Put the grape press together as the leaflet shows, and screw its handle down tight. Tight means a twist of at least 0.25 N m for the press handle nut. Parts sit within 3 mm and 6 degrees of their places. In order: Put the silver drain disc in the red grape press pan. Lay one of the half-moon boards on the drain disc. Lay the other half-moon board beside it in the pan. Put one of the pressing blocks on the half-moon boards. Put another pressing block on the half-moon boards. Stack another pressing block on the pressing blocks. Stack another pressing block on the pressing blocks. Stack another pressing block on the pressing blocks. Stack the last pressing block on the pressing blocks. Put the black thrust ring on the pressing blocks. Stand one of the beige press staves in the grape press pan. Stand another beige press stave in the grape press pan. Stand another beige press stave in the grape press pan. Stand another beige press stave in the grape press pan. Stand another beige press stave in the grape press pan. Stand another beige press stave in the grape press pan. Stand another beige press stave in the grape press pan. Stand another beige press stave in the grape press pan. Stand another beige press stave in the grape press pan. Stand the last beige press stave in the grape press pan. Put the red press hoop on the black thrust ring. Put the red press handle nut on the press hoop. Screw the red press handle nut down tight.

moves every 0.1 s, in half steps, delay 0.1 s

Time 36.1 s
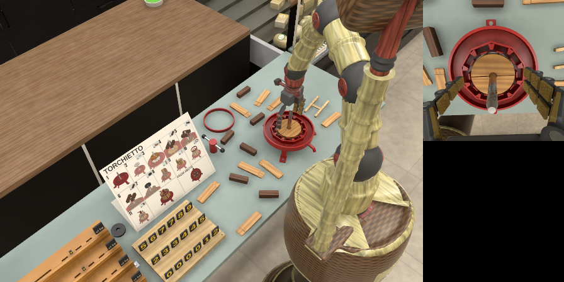C550 R567824551499600499572501569117e579665497

R409526587
R407534581
R417540566
R430542555
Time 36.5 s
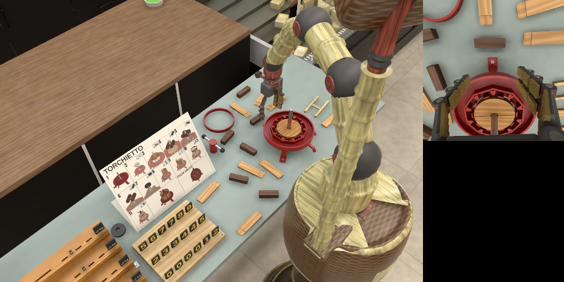C550 R546832572500600498572501570096e566681509

R449534538
R466524523
R483510509504502500500
hold
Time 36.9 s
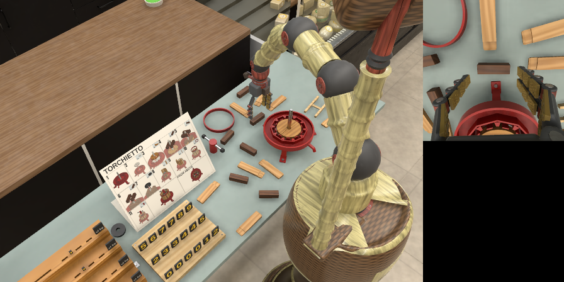C550 R538838578500600499572501569096e562689512

R500494498
hold
R500500498
R500516498500502502500
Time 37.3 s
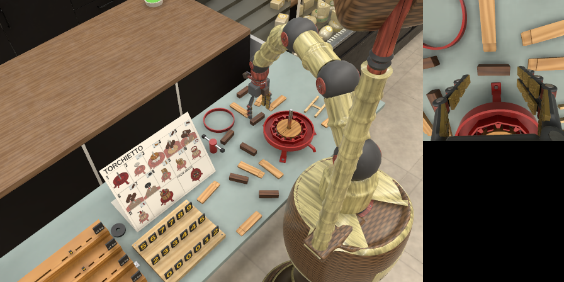C550 R538838578500600500572500569096e561689512

R500532498500504502500
R500538498502504500500
R500534498502504500474
R500528496
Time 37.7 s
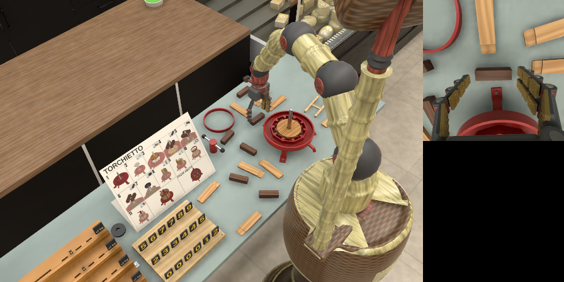C550 R538845578500600500574500567096e561694514

R500522496
R500510496
R500500498
hold
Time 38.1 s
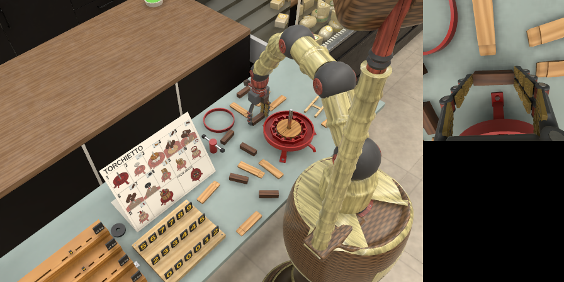C550 R538849578499600500575501567080e560698515

hold
R502470498500496500500
R504440502502488500500
R513410509502462500500
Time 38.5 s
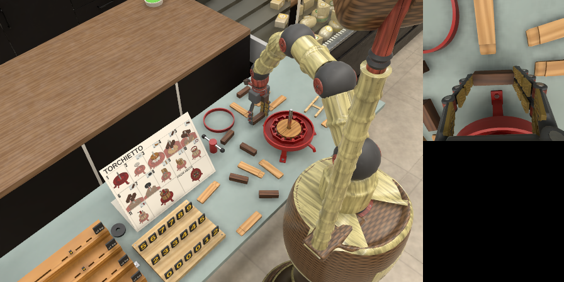C550 R538846579499600500573500568079e561697515

R528402506502436500500
R550404496500422500500
R572416481498418498500
R593438467498418496500
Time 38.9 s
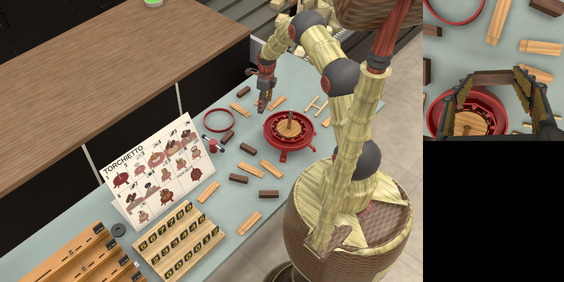C550 R548825578498600501526499596079e569678508

R606460454498418496500
R605484442498418498500
R593498435498418498500
R566508423500422498500
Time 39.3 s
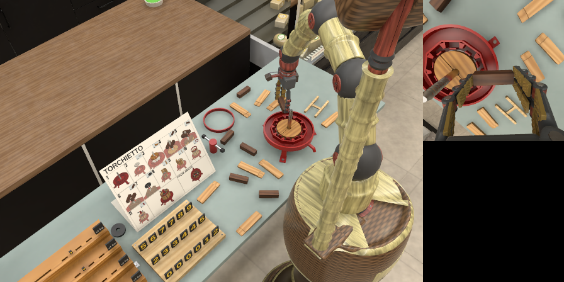C550 R567820569499600501474499596079e578670504

R538512419500430498500
R517510431500448498500
R508506450498466498500
R504500474498482498500
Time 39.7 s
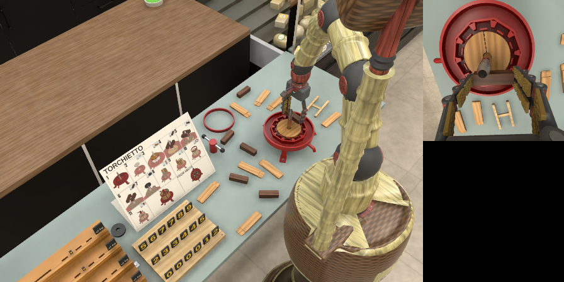C550 R575823554499600501434499575079e583665498

hold
hold
hold
R498496496
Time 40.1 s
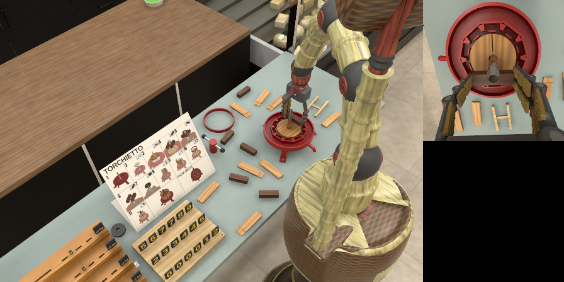C550 R575823553500600500430500571079e583665497

hold
R498496496
hold
hold
R494510494
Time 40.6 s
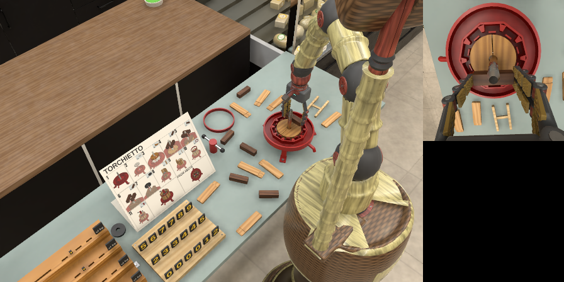C550 R575823552500600500430500572079e583665497

R489524489498500502500
R491526489
R496518494500500500513
R500508496
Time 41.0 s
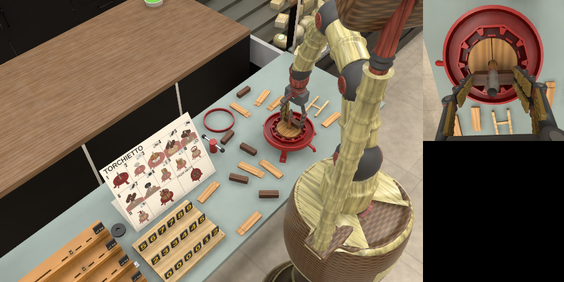C550 R574828551499600499430500572079e582668499

hold
R500496496
hold
hold
